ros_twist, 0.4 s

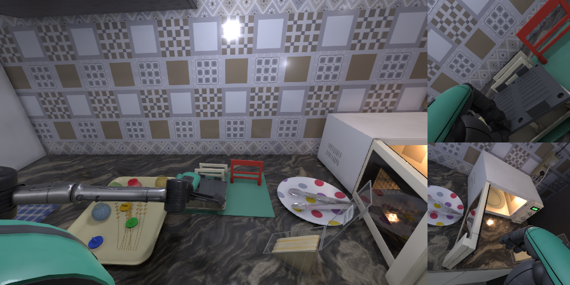R 428 -204 396, 0 0 -100, 100 0 0, 96, tips 15 -12 123, 21 106 124, 4 106 125, -13 107 122, -28 104 102. L 455 395 84, 24 28 -93, -85 -40 -34, 0, tips 14 -39 124, 22 -53 126, 5 -55 126, -12 -48 122, -28 -50 109. Base. Head 34 23. Camera 103 52 516, 74 52 -43, 56 -83 -3

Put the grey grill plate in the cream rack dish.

right_twist: {linear: {x: 0.000, y: 0.000, z: 0.000}, angular: {x: 0.00, y: 0.00, z: 0.00}}
right_gripper: {position: 0.096}
right_thumb: {thumb_x: 0.000, thumb_y: 0.000, thumb_z: 0.000}
right_index: {index_x: 0.000, index_y: 0.000, index_z: 0.000}
right_middle: {middle_x: 0.000, middle_y: 0.000, middle_z: 0.000}
right_ring: {ring_x: 0.000, ring_y: 0.000, ring_z: 0.000}
right_little: {little_x: 0.000, little_y: 0.000, little_z: 0.000}
left_twist: {linear: {x: 0.017, y: 0.009, z: 0.003}, angular: {x: -0.09, y: -0.26, z: 0.18}}
left_gripper: {position: 0.000}
left_thumb: {thumb_x: 0.002, thumb_y: -0.008, thumb_z: -0.005}
left_index: {index_x: -0.001, index_y: 0.002, index_z: -0.002}
left_middle: {middle_x: 0.000, middle_y: 0.003, middle_z: -0.002}
left_ring: {ring_x: 0.000, ring_y: 0.000, ring_z: 0.000}
left_little: {little_x: 0.000, little_y: 0.000, little_z: 0.000}
cmd_vel: {linear: {x: 0.000, y: 0.000}, angular: {z: 0.000}}
head: {pan: 0.00, tilt: 0.00}
